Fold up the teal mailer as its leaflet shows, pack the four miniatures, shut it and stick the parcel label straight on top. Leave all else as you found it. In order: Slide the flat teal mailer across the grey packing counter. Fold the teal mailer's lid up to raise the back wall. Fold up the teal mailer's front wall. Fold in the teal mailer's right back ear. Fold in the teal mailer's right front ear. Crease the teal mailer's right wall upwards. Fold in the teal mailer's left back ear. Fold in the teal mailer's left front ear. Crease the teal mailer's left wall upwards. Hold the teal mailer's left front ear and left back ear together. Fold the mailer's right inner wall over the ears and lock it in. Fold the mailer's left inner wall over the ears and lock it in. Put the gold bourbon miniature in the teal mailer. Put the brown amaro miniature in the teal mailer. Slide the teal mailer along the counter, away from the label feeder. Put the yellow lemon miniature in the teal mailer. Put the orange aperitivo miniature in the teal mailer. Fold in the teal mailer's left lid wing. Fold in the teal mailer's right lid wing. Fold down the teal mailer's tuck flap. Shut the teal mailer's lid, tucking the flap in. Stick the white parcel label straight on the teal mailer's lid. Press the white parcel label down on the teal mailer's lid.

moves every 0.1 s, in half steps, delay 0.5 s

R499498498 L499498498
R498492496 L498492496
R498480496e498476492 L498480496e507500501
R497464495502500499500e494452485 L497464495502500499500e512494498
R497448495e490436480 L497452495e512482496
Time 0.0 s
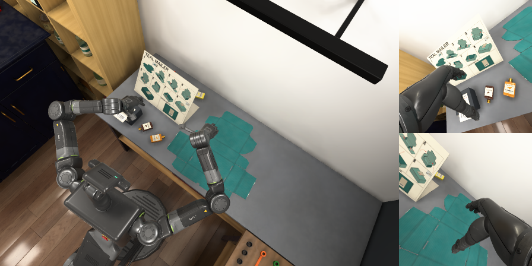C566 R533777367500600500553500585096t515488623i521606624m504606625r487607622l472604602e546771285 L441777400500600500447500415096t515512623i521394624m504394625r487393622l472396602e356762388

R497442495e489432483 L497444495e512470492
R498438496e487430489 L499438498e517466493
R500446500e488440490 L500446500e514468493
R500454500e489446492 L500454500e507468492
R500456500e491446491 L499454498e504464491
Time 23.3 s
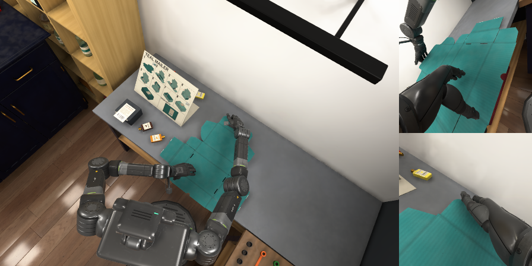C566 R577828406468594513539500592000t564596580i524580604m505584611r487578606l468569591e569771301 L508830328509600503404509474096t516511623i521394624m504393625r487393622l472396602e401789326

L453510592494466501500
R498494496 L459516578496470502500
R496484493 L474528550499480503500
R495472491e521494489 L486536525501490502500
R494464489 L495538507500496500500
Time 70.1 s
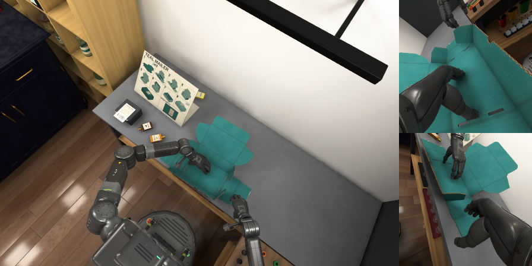C566 R575822282500600504489496599073t515503624i521591625m504591625r488591622l472593608e587778179 L529837340501600500412501548096t516509623i521394624m504395625r487393622l472397603e434778337

L495498460
L496498471
L490498476500502500500
L484498477
L475500473500504500500e481494503
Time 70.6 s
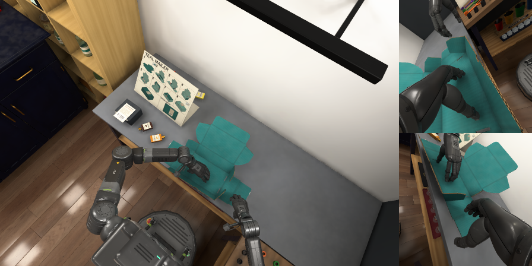C566 R575821282500600504489496599073t515503624i521591625m504591625r488591622l472593608e587778179 L527836327500600500413500549096t515512623i521394624m504394626r487393622l472397603e431779336

L469500466500506500500
L467498463498506501500
R498498496500498500500t500502500i500497500m500498500r500498500l500495501 L467500463498506501500
R498504479506486503500t500508500i500492500m500492500r500492500l500492501 L469498466
R499512455514474506500t500512500i500488500m500488500r500488500 L473498469500504500500
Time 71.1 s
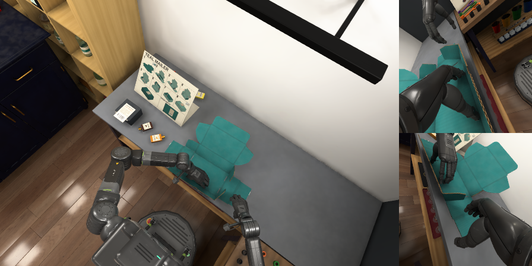C566 R575822282500600504489496599073t515503624i521591625m504591625r488591622l472593608e587778179 L525836319500600500413500550096t515512623i521394624m504393625r487393622l472397603e429780335

R501520436522462507500t500502500i500499500m500499500r500494500 L478498475500504500500i501500500
R503522428526458507500t500499500i500499500m500499500r500499500l500499500 L484500481
R504530435532462510500t500502500i500496500m500496500r500497500l500496500e478484435 L496498505500500500500
R504540446539470514500i500495500m500495500e459526447 L506498529500496500500
R502550465542482516500i500495500m500495500e437572461 L516498553500494500500
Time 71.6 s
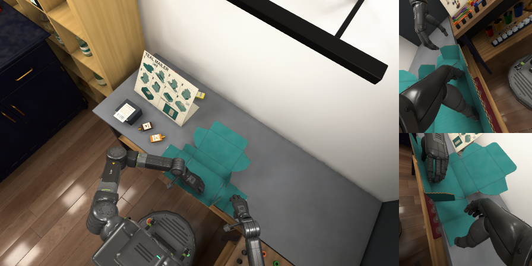C566 R575822280498600506483494598064t515507624i521586625m504586625r488587622l472586609e587775174 L518836310500600500415500553096t515512623i521394624m504393625r487393622l472397603e422779335

R502558478546494519500m500499500e418598477 L522498568500490500500
R502558490541504519500t501515498i500492499m500495499e418598493 L522498569500490500500
R499552494536508517500t500501500i500499500m500499500e429582506 L520498564500490500500
R497534499524506512500t500506500i500498500m500498500 L518498552500494500500
R497514499512502505500t499495500i500504500m500501500 L515498542502494499500
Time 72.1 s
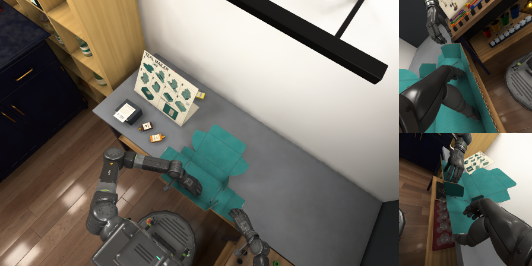C566 R576829266486596526458470586053t515512624i521579625m504580626r488580622l472581609e583772160 L516836309500600500416500554096t515512623i521394624m504393625r487393622l472397603e421779335

R498502501t500497500m500501500 L508506528
Ri500502500 L503516514
L499518503
L497512499
hold
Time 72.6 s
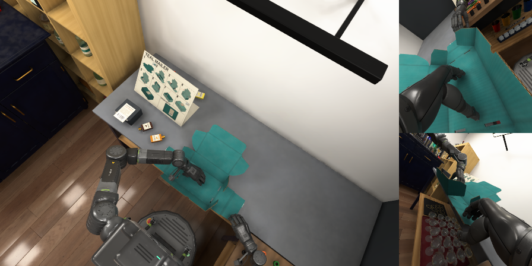C566 R576841264473578556467438571042t515519624i521575625m504577625r488578622l472581609e565793158 L521836326499600500412500547096t515512623i522394624m504393625r487393622l472397603e425778337

L497510499499500503500m500500501
hold
hold
R495498516
R492498531500498500500 Lm500499502
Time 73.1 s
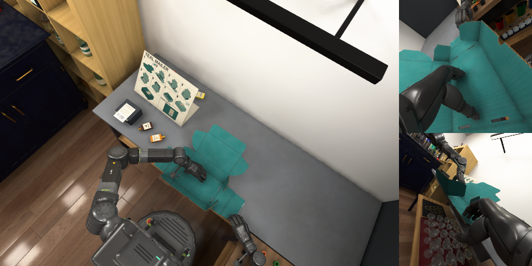C566 R576841264473578556466438571047t515516624i521577625m504578625r488578622l472581609e565793158 L522837328501600500411501546096t515512623i522394624m504394624r487393622l472397603e426778336

R490498541
R491496539500498500500
R495486525
R499476512
R503468505500496500500
